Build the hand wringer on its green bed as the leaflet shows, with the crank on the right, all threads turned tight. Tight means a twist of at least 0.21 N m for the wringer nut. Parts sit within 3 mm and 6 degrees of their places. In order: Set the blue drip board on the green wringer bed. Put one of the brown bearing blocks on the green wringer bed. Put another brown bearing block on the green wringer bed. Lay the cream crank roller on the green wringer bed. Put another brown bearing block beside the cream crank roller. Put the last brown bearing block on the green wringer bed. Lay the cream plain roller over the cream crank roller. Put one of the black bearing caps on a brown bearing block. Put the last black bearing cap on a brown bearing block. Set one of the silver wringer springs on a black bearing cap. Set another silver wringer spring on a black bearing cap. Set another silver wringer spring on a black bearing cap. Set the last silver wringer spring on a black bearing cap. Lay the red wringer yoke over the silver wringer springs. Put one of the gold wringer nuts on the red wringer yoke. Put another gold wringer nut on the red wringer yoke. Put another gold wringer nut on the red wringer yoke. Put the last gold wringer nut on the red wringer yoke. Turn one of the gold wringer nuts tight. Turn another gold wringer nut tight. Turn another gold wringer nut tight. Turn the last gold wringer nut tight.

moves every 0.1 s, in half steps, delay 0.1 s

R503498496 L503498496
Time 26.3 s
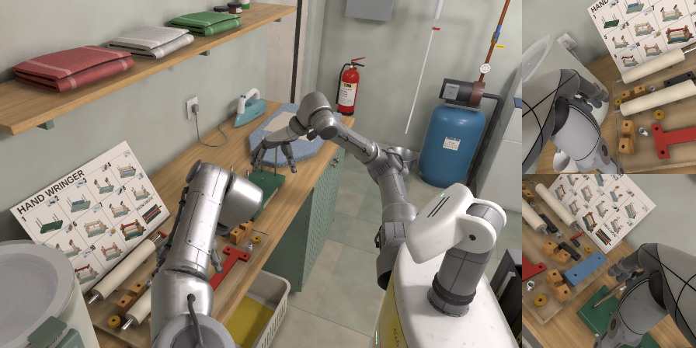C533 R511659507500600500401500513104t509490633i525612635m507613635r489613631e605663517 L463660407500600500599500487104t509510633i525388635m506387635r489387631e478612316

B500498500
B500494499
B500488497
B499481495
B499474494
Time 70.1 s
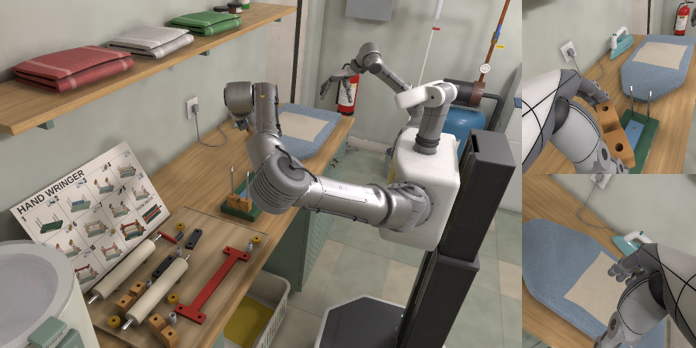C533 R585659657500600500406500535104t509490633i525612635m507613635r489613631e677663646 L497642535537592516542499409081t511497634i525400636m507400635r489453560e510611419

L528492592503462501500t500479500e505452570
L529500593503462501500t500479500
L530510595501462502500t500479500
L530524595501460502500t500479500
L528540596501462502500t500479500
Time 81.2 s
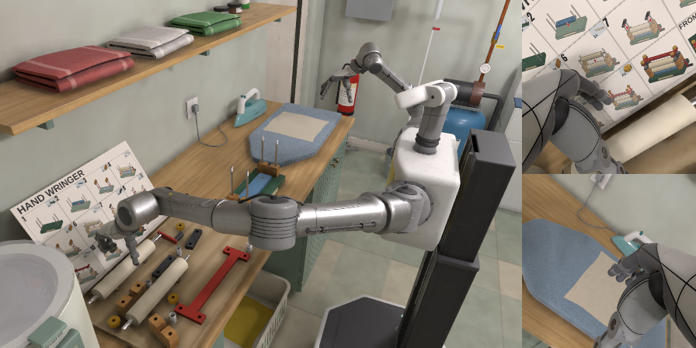C533 R585659657500600500406500535104t509490633i525612635m507613635r489613631e678663645 L403697451500600500590500457094t510504634i526394636m507394635r489457571e507631409

hold
L503498501
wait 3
L502502499t500499500i500503500m500503500
L504506498t501496500i500506500m500507500
L504508498t501492500i500509500m500510500
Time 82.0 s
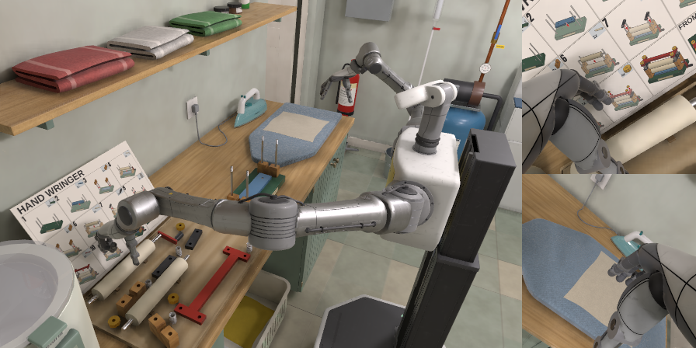C533 R584659657500600500406500535104t509490633i525612635m507613635r489613631e678663645 L403697451500600500590500457093t510504634i526395636m507394635r489457571e507631409

L504510498499498503500t502491500i500510500m500511500
L504520498t501491500i500510500m500511500
L504528498t501491500i500504500m500505500
L504540498t501493500i500504500m500505500e491514509
L502548499t500498500i500503500
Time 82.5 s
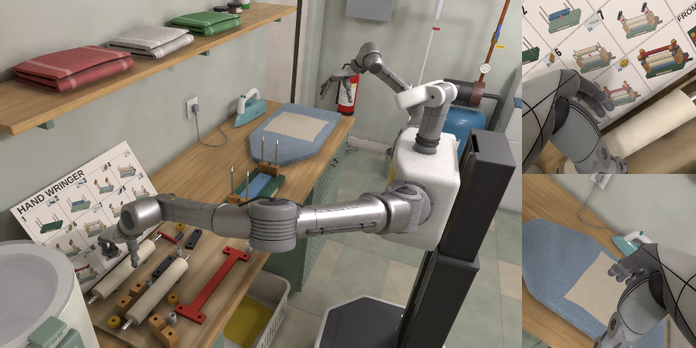C533 R585659657500600500406500535104t509490633i525612635m507613635r489613631e678663645 L404702451499600500591501458066t512491634i526409636m507409635r489457571e507633408

L502540499t500498500
L502528499t500498500m500502500
L504514498t500490499i499504500m500505499r500499498
Lt500499500i500501500m499500500r500500501
Lm500498500r500500501
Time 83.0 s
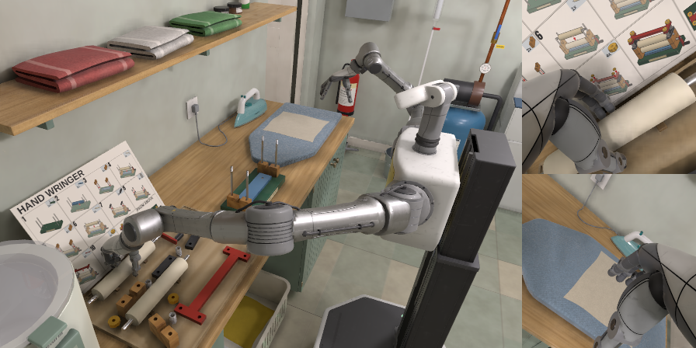C533 R584659657500600500406500535104t509490633i525612635m507613635r489613631e678663645 L404711451499600500591501458056t513485634i526412636m507413635r489457571e506636409

hold
Lt500498500i500502500m500502500
Lt501494500i500506500m500507500
Lt502490500i500509500m500510500
Lt502489500i500510500m500511500
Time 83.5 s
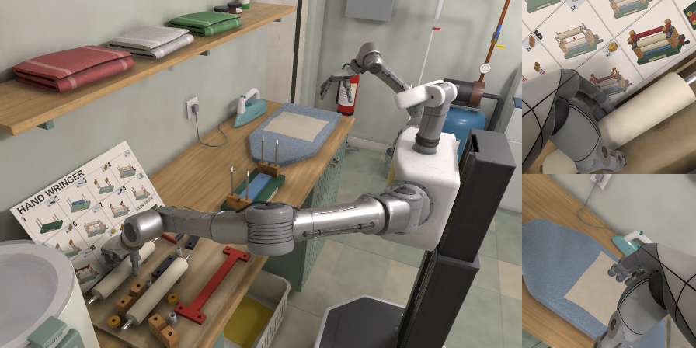C533 R584659657500600500406500535104t509490633i525612635m507613635r489613631e678663645 L404711451499600500591501458052t513483634i526415636m507415635r489457572e506636409

Lt500497500i500501500m500503500
Lt500493498i500503499m500502499r500500499
Lt501482495i499508498m500507497r500500497
Lt502472492i498514497m499512496
L502494499t502473492r500500497
L502480499t502472492i499515497m499514496r500500497
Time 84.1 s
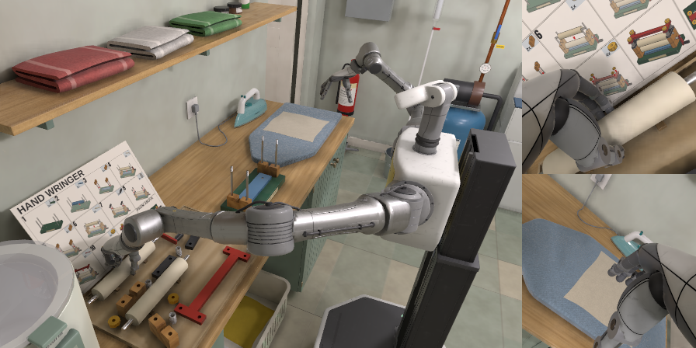C533 R584659657500600500406500535104t509490633i525612635m507613635r489613631e678663645 L404711451499600500591501458038t514476634i525422635m507422635r489456569e506636409

L503458501t502472492r500500497
L507426505t502472493r500500497
L515398510t502472492r500499497e512454498
L526384525t502472492m500513496r500499497e516446496
L536388538t502472492r500499497e517446498
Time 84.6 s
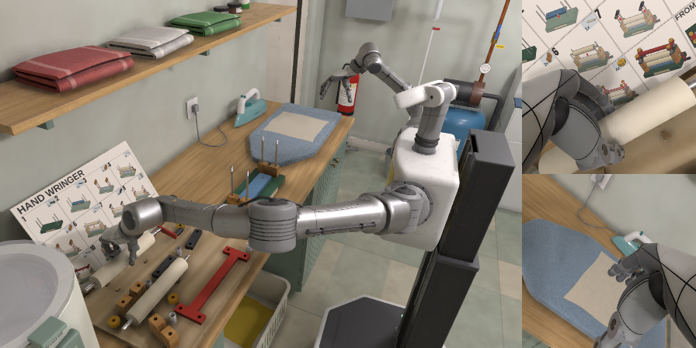C533 R584659657500600500406500535104t509490633i525612635m507613635r489613631e678663645 L404699452499600500591501458038t514476634i526423636m506422635r489456565e508630407

L546400548t502472492r500499497e519450497
L553408558t502472492e518452500
L561418565t502472492r500499499e519454501
L564424570t502472492r500499499e516458505
L569430575t502472492e514462509
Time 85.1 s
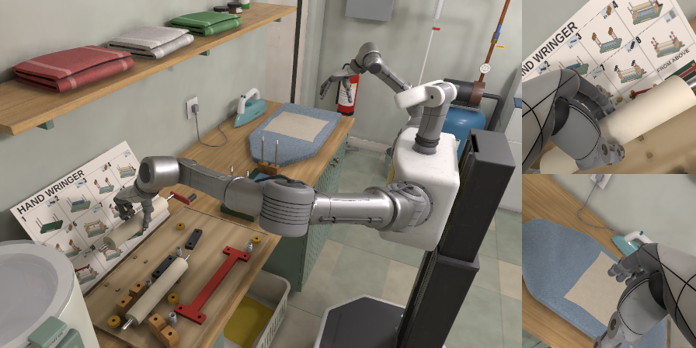C533 R584659657500600500406500535104t509490633i525612635m507613635r489613631e678663646 L416675464499600500591501458038t514476634i526423636m507422635r489455561e514617405

L569438576t502472492e511464512
L573444579t502472492e507466517
L574448581t502472492e505466522
L574454581t502472492e502468526
L575458583t502472492e501470531
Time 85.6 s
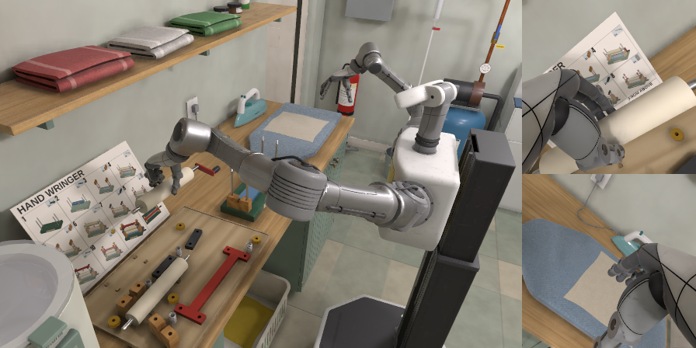C533 R584659657500600500406500535104t509490633i525612635m507613635r489613631e678663646 L434661484498600499591501458038t514476634i526423636m507422635r489454560e518607407

L576462584t502472492e499470537
L576466584t502472492e499470541
L578470583t502472492e496470545
L578474583t502472492e496470549
L579478585t502472492e497470556
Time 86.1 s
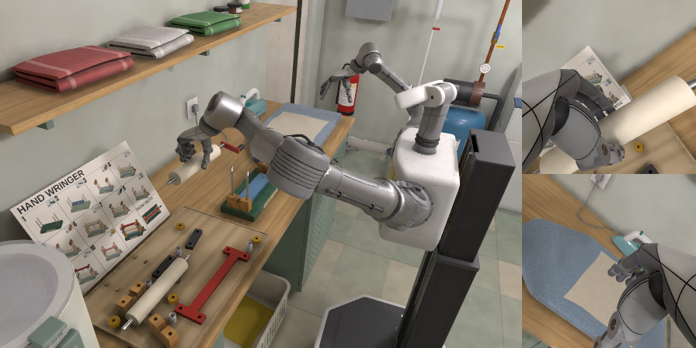C533 R584659657500600500406500535104t509490633i525612635m507613635r489613631e678663646 L453652506499600500591501458038t514476634i526423636m507422635r489454560e519599415

L579484585t502472492e498472560
L579488585t502472492e498472564
L579492585t502472492e498474569
L578498583t502472492e498476573
L578504583t502472492e498480578
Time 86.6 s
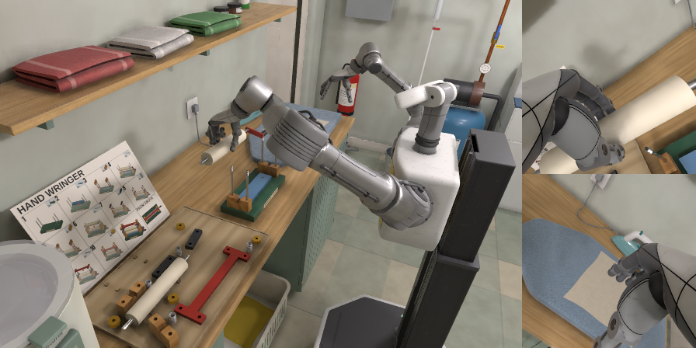C533 R584659657500600500406500535104t509490633i525612635m507613635r489613631e678663646 L473650529499600499591501458038t514476634i526423636m507422635r489454560e519592430

L577514582t502472492e497484581
L573528579t502472492e496492583
L564550570t502472492e492504579
L551572554t502472492e485520571
L531594529t502472492e475536551
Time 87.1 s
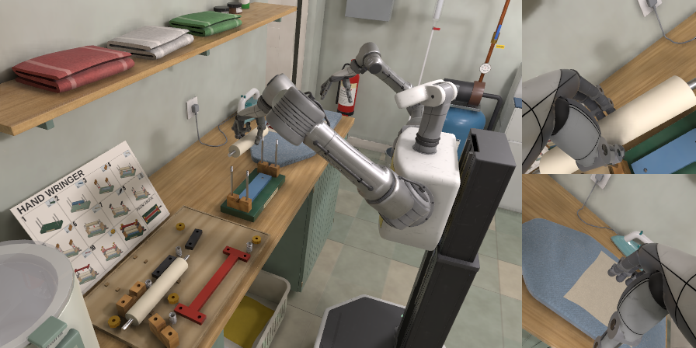C533 R585659657500600500406500535104t509490633i525612635m507613635r489613631e678663645 L492657550499600499591501458038t514476634i526423636m507422635r489454560e519588450

L511606508t502472492e466550534
L502608495t502472492e463556524
L499602494t502472492e463560524
L503580496t502472492i498514496e471552522
L503554496t502472492e481538515
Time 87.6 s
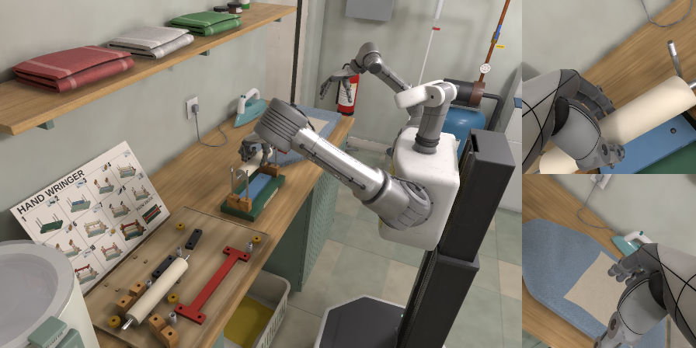C533 R584659657500600500406500535104t509490633i525612635m507613635r489613631e677663646 L496684554499600499591501458038t514477634i526423636m507422635r489454560e511600459

L503524496t502472492e490520507
Lt502472492e496510505
Lt502472492
Lt502472492
L501496497t502472492
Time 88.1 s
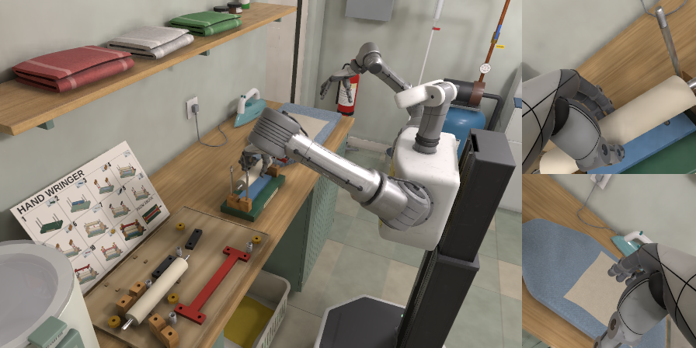C533 R585659657500600500406500535104t509490633i525612635m507613635r489613631e678663646 L496692554499600499591501458038t514477634i526423635m507422635r489454560e508605461

Lt502472492
L502494495504500498500t502472492
L501494493507498496500t502472492
L501496493509498495500t502472492
L502502495507498496500t502472492
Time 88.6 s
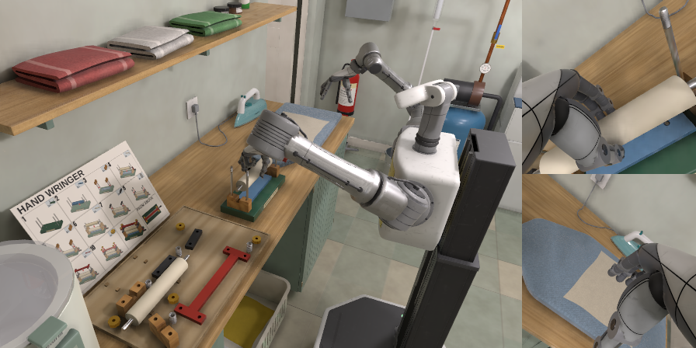C533 R585659657500600500406500535104t509490633i525612635m507613635r489613631e678663646 L496692554501600502591500459038t514477634i526423635m507422635r489454560e508606459

L503506496t502472492
L503508496t502472492
L501506497t502472492
L501506497t502472492
L501506497t502472492e499504507
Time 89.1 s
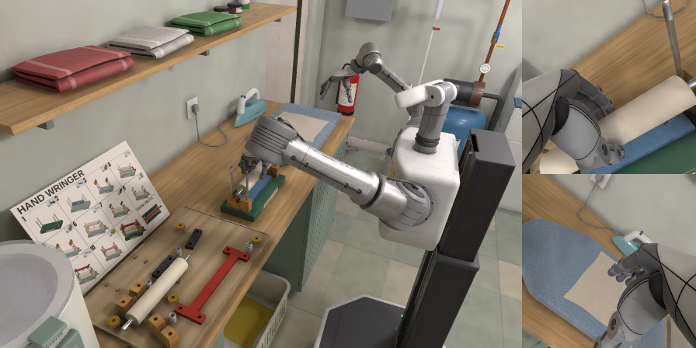C533 R584659657500600500406500535104t509490633i525612635m507613635r489613631e678663646 L496694554502600504591500459038t514477634i526423635m507422635r489454560e506608458

L503506496t502472492e499504507
L503504496t502472492e498506505
L503504496t502472492e497506504
L501506497t502472492e496510505
L502506499t502472492e496510505
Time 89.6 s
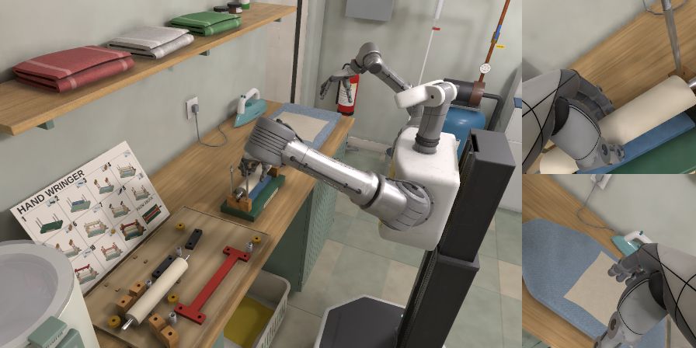C533 R584659657500600500406500535104t509490633i525612635m507613635r489613631e678663646 L496697553502600504591500459038t514477634i526423635m507422635r489454560e506610459

L501506497t502472492e497510506
L503506496t502472492e498508505
L503506496t502472492e498506505
L503506496t502472492
L501506497t502472492
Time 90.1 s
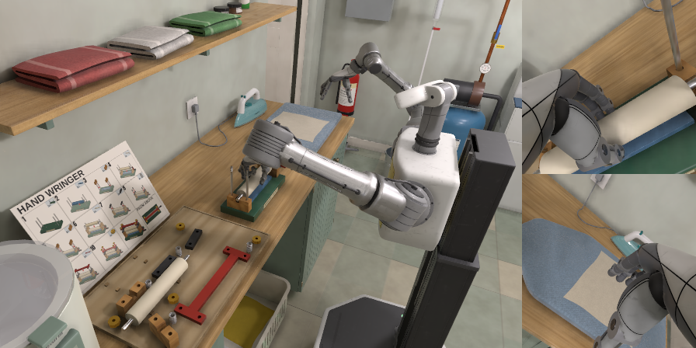C533 R584659657500600500406500535104t509490633i525612635m507613635r489613631e678663646 L496700553502600504591500459038t514477634i526423635m507422635r489454560e505612460

L501506497t502472492
L501504497t502472492
Lt502472492
Lt502472492
Lt502472492
Lt502472492
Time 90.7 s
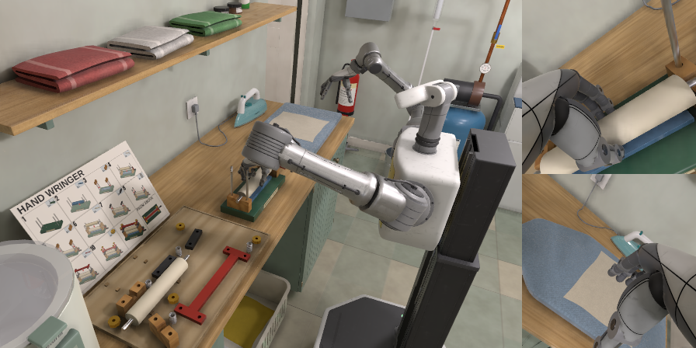C533 R585659657500600500406500535104t509490633i525612635m507613635r489613631e678663646 L496702554502600504591500459037t514477634i526423635m507423635r489454560e504613460

L501494497t502472492
Lt502472492
Lt501472492
Lt501472492
L501500497t501482496i499508498m500508498
Lt500497500i500501500m500501500
L503500496t500501500i500499500m500499500
hold
L504492498t500500499i500499500m500499500
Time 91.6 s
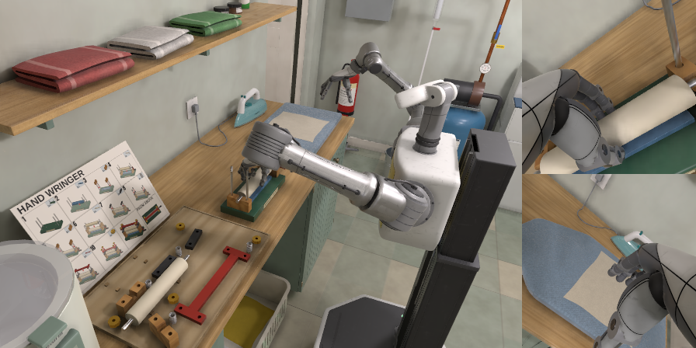C533 R585659657500600500406500535104t509490633i525612635m507613635r489613631e678663646 L496702553502600505591500459041t514478634i526421636m507421635r489454560e504613460

L504472498t500501500
L501444497t499504500i500496500m500496500
L501414497t499507500i500494500m500493500r500502504e527444486
L502392495t499505500m500495500r500501506e534432482
L500382491500496500500t500502500r500501506e538430478
